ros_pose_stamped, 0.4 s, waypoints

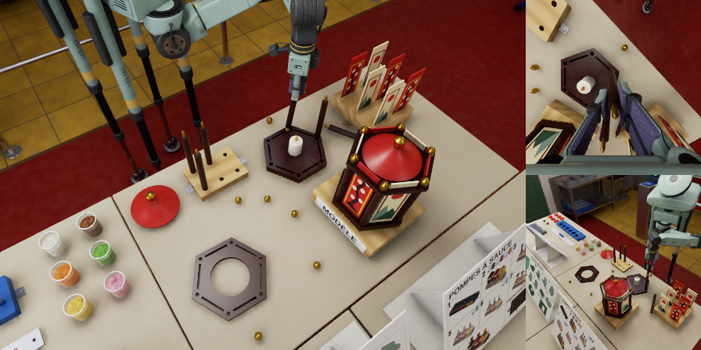R 675 34 186, 0 -2 -100, -37 93 -2, 17. Base. Camera 1018 -648 902, -30 46 -84, 82 57 2
pose: {position: {x: 0.6749, y: 0.0339, z: 0.1858}, orientation: {x: -0.186, y: 0.983, z: -0.008, w: 0.001}}
gripper: {position: 0.0167}
base: {forward: 0.0000, left: 0.0000, turn_left: 0.000}

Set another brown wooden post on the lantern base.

pose: {position: {x: 0.6745, y: 0.0366, z: 0.1561}, orientation: {x: -0.186, y: 0.983, z: 0.000, w: -0.003}}
gripper: {position: 0.0000}
